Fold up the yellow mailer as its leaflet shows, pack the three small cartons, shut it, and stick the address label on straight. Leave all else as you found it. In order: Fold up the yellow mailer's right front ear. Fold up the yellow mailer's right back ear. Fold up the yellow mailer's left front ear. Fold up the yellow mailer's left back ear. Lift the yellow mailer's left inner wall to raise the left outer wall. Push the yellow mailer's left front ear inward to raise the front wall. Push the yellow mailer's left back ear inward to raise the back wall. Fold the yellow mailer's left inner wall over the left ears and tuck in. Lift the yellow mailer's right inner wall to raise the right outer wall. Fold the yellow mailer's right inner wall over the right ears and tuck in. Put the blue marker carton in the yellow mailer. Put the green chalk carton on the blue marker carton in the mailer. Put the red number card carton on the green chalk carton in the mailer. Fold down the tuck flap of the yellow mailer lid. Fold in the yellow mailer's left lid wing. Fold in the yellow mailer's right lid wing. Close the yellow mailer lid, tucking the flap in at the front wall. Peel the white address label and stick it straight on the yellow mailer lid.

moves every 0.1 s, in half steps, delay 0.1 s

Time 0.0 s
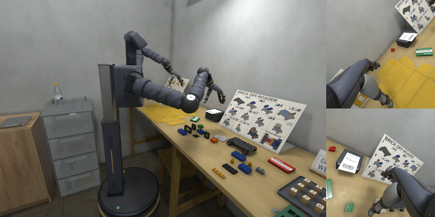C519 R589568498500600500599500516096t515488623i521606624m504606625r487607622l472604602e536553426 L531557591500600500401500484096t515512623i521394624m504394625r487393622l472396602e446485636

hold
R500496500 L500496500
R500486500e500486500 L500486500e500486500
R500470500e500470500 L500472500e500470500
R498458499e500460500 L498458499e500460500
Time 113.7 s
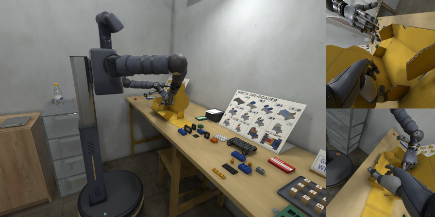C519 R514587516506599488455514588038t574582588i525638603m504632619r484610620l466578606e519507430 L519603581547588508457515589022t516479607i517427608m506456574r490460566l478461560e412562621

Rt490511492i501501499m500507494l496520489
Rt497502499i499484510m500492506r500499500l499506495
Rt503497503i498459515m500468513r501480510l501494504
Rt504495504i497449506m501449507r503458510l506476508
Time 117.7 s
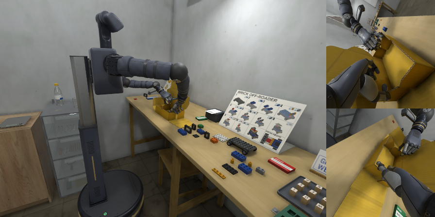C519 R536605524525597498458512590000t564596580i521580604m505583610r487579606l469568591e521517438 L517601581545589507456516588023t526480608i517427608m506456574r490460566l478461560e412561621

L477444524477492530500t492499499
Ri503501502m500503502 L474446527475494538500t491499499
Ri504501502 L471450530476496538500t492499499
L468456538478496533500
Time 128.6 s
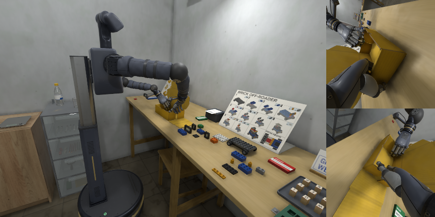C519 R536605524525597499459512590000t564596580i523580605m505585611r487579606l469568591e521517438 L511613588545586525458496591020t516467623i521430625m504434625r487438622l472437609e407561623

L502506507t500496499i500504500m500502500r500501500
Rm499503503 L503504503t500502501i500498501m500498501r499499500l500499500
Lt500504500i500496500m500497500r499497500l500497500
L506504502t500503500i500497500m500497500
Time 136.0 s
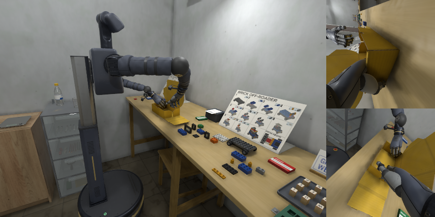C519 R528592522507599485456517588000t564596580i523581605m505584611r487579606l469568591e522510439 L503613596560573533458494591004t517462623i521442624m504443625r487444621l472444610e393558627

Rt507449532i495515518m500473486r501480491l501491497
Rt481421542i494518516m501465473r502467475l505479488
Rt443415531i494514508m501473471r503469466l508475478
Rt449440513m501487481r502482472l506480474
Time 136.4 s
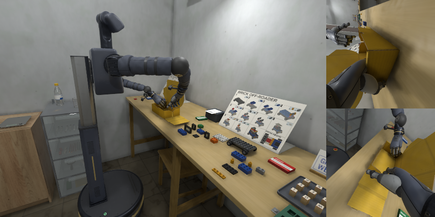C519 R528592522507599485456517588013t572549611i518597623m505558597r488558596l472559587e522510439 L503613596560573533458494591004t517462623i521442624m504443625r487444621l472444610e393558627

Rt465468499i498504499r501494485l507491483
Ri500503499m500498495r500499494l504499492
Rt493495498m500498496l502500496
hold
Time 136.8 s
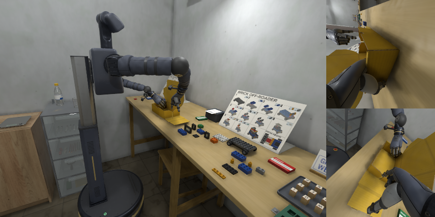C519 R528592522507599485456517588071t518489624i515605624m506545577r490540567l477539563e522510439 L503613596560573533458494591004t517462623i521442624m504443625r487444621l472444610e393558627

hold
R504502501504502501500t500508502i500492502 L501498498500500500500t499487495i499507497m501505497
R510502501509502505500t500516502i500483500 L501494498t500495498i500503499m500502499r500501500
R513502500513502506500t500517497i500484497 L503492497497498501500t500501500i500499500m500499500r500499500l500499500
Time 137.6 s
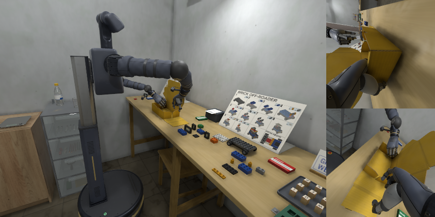C519 R531592523502600495457505590040t515508618i516582616m506543575r490541566l479539560e521514435 L503611595556577531458494590010t517465624i521439624m504441625r487442621l472442609e394557628

R512504502513502506500t500504497i500499499m500500499r500500499l500500499 L485472493482500528500t499520501i500481501m500480500r500485500l500483501
R515502501513502506500t500510497i501492497m500500497r500500497l500500497 L485462493482496530500t499523501i500478501r501481501l500478500
R513502500513502506500t500503499i500498500m501500500r501500500l501500500 L485452493482494530500i500487500m500485500l500483499
R511504498511502506500t501506497i501494498m500500499r500500499l501500500 L485446493481494532500r500487500l501490499
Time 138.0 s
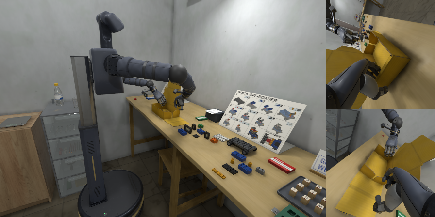C519 R533593524498600505458495591025t516519608i517574608m506544573r490540565l478539559e520519432 L499605593539590522457497590046t516483625i521420626m504423625r487427622l472423611e398552630

R512508496509502503500t500499499i499502501m500500502r500500501 L486450491479494531500t500503500l500496499
R512514489506500502500r500500501 L501466473480492529500
R512520483m500500501e497504495 L519486449478488526500l500499500
R513522479i500501500e497504495 L532500437479486525500
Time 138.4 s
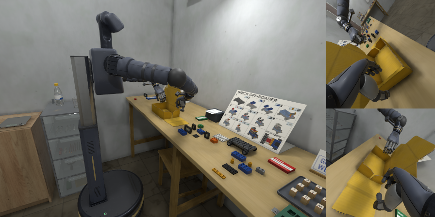C519 R536595523495599511459488590020t516522606i517572607m506543574r490540565l479539559e519523431 L496595590517598509453500588061t515491625i521415625m504415625r487414622l472413609e404549631

R513522479 L534514438482488521500
R511524479 L523546457491494514500
R509524480 L511576480500500506500
R508524484 L504586495504504501500
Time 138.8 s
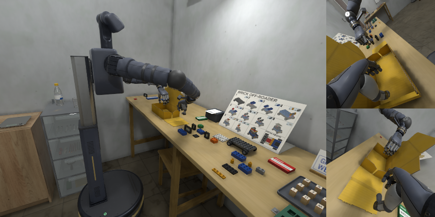C519 R539600518495599512459487590022t516521606i517573607m506544574r490540566l479539559e518525430 L502599577501600498446503584062t515491625i521415625m504415625r487414622l472412609e416553625

R507526485 L503576497504504501500
R507528485 L503558497
R506530487 L501540498
R506532489 L498532499
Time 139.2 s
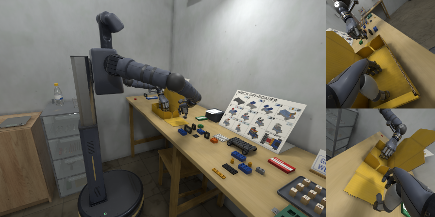C519 R540605515495599511459487590022t516521606i517573607m506544574r490540566l479539559e517528429 L503615576499600500448500585062t515492625i521415625m504415625r487414622l472412609e418559620

R508532490 L497542503i500499500
R508520496 L496544505t499497500m500497501
L496544505499502502500m500496501
Lt498496500i500497501m500495501
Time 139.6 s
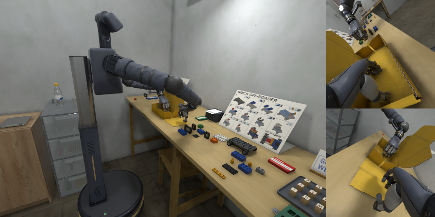C519 R540611512495599512459487590022t516521606i517573607m506544574r490540566l479539559e516531430 L503615576501600500448500585063t516495624i521416625m504417625r487414622l472412609e419560620

Lt498495500m500494501
Lt497494500i500496501
Lm500494501
R509504503 L494544504t497493500i500496500
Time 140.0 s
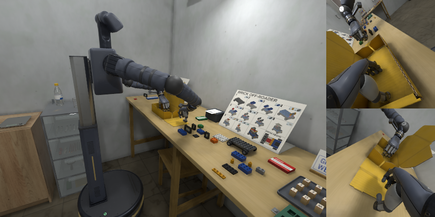C519 R540611512495599512459487590022t516521606i517573607m506544574r490540566l479539559e516531430 L503615576501600499448501586064t516495624i521416625m504415625r487414622l472412609e419560620

R513506504 Li500495500
R513506504 Lt497493501
Lt496492501
hold
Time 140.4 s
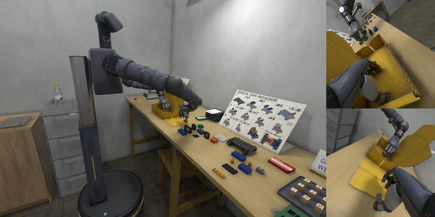C519 R542611513495599512459487590022t516521606i517573607m506544574r490540566l479539559e517532430 L503615576501600500448501585064t516494624i521415625m504414625r487414622l472412609e418560620

hold
Lt496492500
R502518501499502502500 Lt496491500
R495542496499504502500e496510499 Li500495501m500496502
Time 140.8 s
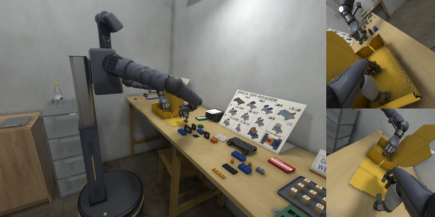C519 R542611513495599512459487590022t516521606i517573607m506544574r490540566l479539559e517532430 L503615576501600500448500585064t516493624i521415625m504414625r487414622l472412609e418560620

R492552493 Lt495491501m500497502
R497544497500502500500
R501530504 Lt495491500
R500516513 Lt498494500i500498500m499500500
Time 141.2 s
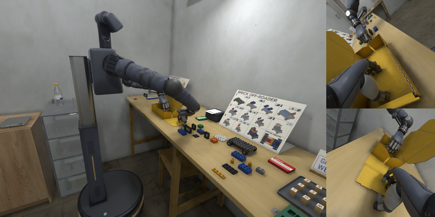C519 R539620511496599512461487591022t516521606i517573607m506544574r490540566l479539559e516535430 L503615576501600500448500585063t516493625i521415626m504414626r487414622l472412609e418560620

R499502516505500504500 Lt499489499i500502499m500503499
R499484515514500509500t501499501 Lt500482498i500506499m500505499
R499470515521500511500t501500501 Lt500479498i500507499
R496460518522498510500 Lt500482499i500505500m500503500
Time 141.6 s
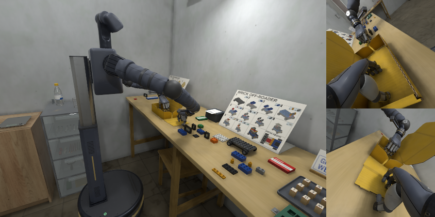C519 R538617513493598518462480590024t516519607i517573607m506544574r490540566l479539559e515537430 L503615576501600500448500586063t516494624i521417625m504416625r487414622l472412609e419560620

R492460523520498509500t501503499 Lt499488500i500503501m500500501
R490462530516500510500 Lt500493501i500501501
R489470532510500508500t501505498 Lt500497501i500499501m500498501
R490478528503498503500 L493544508499500502500t499498500
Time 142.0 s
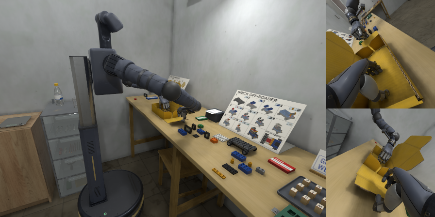C519 R537608516488594531464467587025t517518607i517573607m506544574r490540566l479539559e513537426 L504615575501600500448500586056t516489624i521419625m504418625r487414622l472412609e419560620

R498496512496498499500t501505499 Lt499500500i500498500
R512522489487500496500 Lm500497500
R518530479486500497500t501504500 Lt499501500i500497500
R513518487t501504500 Lt499502501
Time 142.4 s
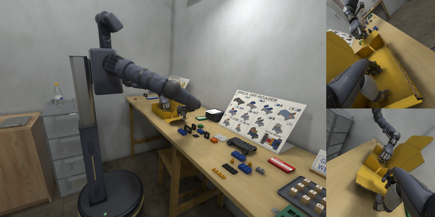C519 R537609515490596526462472588022t517521606i517573607m506544574r490540566l479539559e514536426 L503615576501600500448500585056t516488624i521417625m504417625r487414622l472412609e419560620

R507508498498500499500
hold
Rt500500499
R508514503497500501500t500499500 Lt499503501
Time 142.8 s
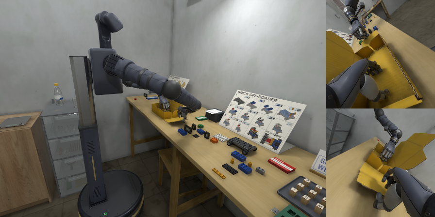C519 R538610513490596525462474589019t517524606i517573607m506544574r490540566l479539559e513536426 L503615576501600500448500585056t516488624i521417625m504417625r487414622l472412609e419560620

R511534498494500498500
R512546496492500497500t500498500
R509544499492500497500t500498500
R500530513499500502500
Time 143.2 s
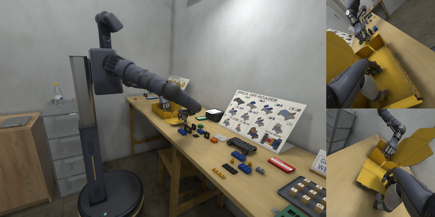C519 R539617512492597521462477590021t517522606i517573607m506544574r490540566l479539559e514538427 L503615576501600500448500585056t516488624i521418625m504417625r487414622l472412609e419560620

R491512533507500504500
R483492543513500506500
R480474548515500507500
R483458545511500504500t499500500
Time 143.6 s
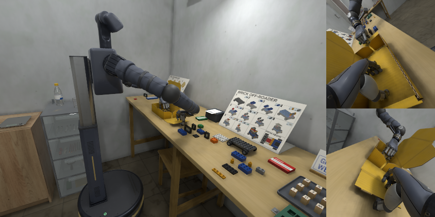C519 R536617518489596527462471588022t517521606i517573607m506544574r490540566l479539559e513542430 L503615576500600500448500585056t516488624i521418625m504417625r487414622l472412609e419560620

R484446541504500501500e510472497
R487442540496500501500e516460503
R487440540494500500500t500501500e515460505
R485442544494500498500e516460510
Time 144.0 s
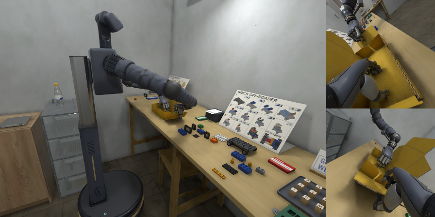C519 R532605525488595528463470588023t516520606i517573607m506544574r490540566l479539559e515537430 L504615575500600500448500585056t516489624i521418625m504417625r487414622l472412609e419560620

R483444545
R477450549t500501500
R469460555
R462472561497500501500
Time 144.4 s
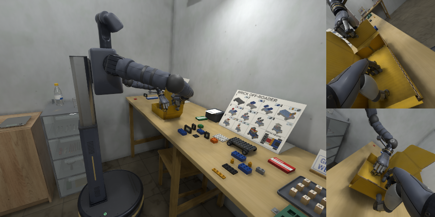C519 R526593535490596526462472588023t516520607i517573607m506544574r490540566l479539559e518530432 L504615575500600500448500586056t516489624i521418625m504416625r487414622l472412609e419560620

R459486566e516478541
R457502570494500498500t501502499
R462520569489500496500t502503499
R467538565485500495500r500499499
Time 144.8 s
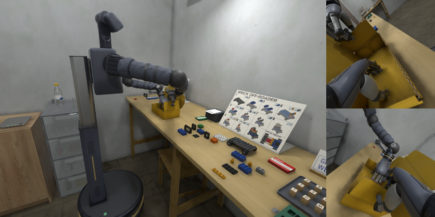C519 R517590548491597523462475589025t515519608i517573607m506544575r490541567l479539559e521525441 L504615576500600500448500586056t516489624i521418625m504416625r487414622l472412609e419559620

R477550556485500495500t503504498
R495528528491500497500
R516478489500500500500t501503499e501482484
R534448455508502503500e497476434
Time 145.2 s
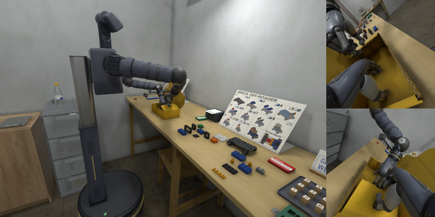C519 R513595555494599515461484591021t518522605i517573607m506544574r490540566l479539559e523523455 L503615576500600500448500586056t516488624i521417625m504416625r487414622l472412609e419559620

R547450436509500505500
R552468429t500500501
R555488426501496503500t500499501l500500501
R555500424t499499501e483504439
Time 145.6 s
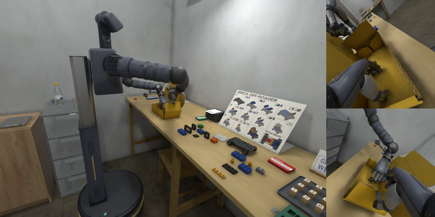C519 R521585540492598520461479590020t518523606i517573607m506544574r490540566l479539559e521521440 L503615576501600500448500585056t516488624i521418625m504416625r487414622l472412609e419560620

R555506419499496502500t499498500e481500443
R555504419497496501500
R555504419497494501500
R544504439
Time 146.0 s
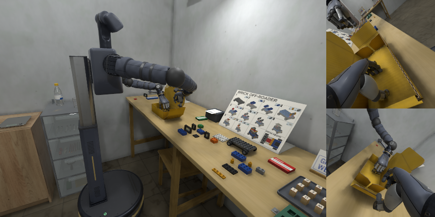C519 R532585522491598519458479588022t517521606i517573607m506544574r490540566l479539560e517521427 L503615576501600500448500585056t516488624i521418625m504416625r487414622l472412609e419560620

R525504475
hold
hold
R504504506
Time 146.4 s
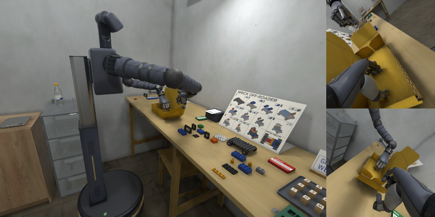C519 R536585516491598519457479588022t517521606i517573607m506544574r490540566l479539560e515522423 L503615576500600500448500585056t516488624i521418625m504416625r487414622l472412609e419560620

R505504504500500500500t500499501i500501502
Rt501495509i499508511m499501512r500499505l500499501
Rt501484517i501520517m498512533r499502527l501497513
Rt499473516i503526514m498541547r497527550l499509537
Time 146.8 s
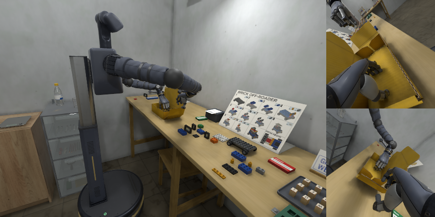C519 R535585516491598519457479588028t517518612i516578616m506543582r490539569l479538561e515522423 L503615576500600500448500585056t516488624i521418625m504416625r487414622l472412609e419560620

Rt501473508i504520506m499554538r496561548l494542546
Rt498483500i504509500m500544516r498560527l491562529
Rt498493498i502505499m500524501r500535506l494551506
Rm500513499r501514498l499525494
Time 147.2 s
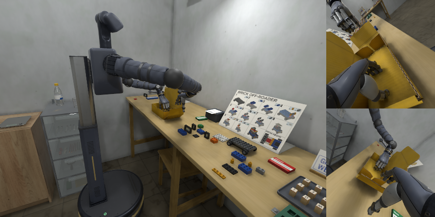C519 R535585516491598519457479588095t517489624i520601626m504597626r487597623l472587609e515522423 L503615576500600500448500585056t516488624i521418625m504416625r487414622l472412609e419560620

Rr500508499l501510495
R513506487t500508501i500491501m500488500r500494499l501485504
R522512453t500516501i500484501m500488500r500489500l500486505e486496472
R529520434t500515501m500489500l500495503e481500464
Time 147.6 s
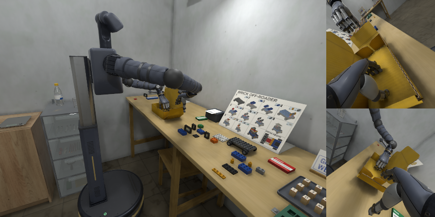C519 R536585513491598519457479588091t515493624i521599625m504598625r487600622l472592607e515522422 L503615576500600500448500585056t516488624i521418625m504416625r487414622l472412609e419560620

R526526441t500512500i500489500m500488500r500489500l500497501e486504474
R515538467501500503500t500513500i500488500m500488500r500489500l500494500
R505552497503500503500t500512500i500488500m500488500r500489500l501489501
R501558517505500504500t500505500i500499500m500500499l500497499
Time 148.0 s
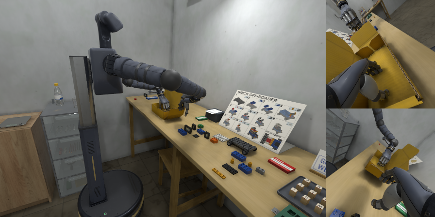C519 R539591502491597521457477587057t515511624i521582626m504583625r487585622l473583610e512523416 L503615576501600500448500585056t516488624i521418625m504416625r487414622l472412609e419560620

R496556524505500504500t501516498i500493499m500496499r500494500l500498499
R494552525505500504500t500499500i500499500m500499500
R494548525505500504500t500511498i500491499m500494500l500498500
R492532529507500504500t499495501i500501501m500497501
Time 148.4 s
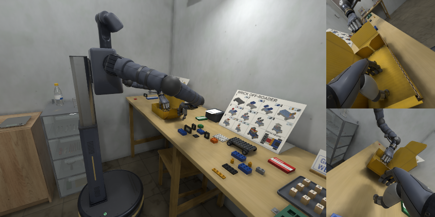C519 R537602506488596525458472586043t516520624i521577625m504579625r487578622l473580609e512530420 L503615576500600500448500585056t516488624i521418625m504416625r487414622l472412609e419559620

R490508535509500505500i500501500m500498500
R487488540513500506500
R485478544515500507500t500498500
R483478545516500508500e492530504
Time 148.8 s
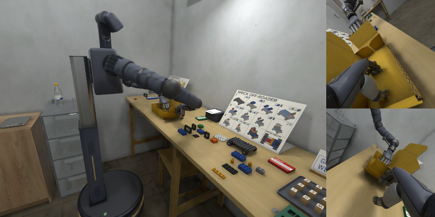C519 R534602513484593533459464584045t515517625i521577625m504577625r487578622l473579609e512534423 L503615576500600500448500585056t516488624i521418625m504416625r487414622l472412609e419559620

R481478549520500511500e486544504
R480484554521500511500e482552509
R482490559523500508500e482556517
R483500557522500503500e482558523
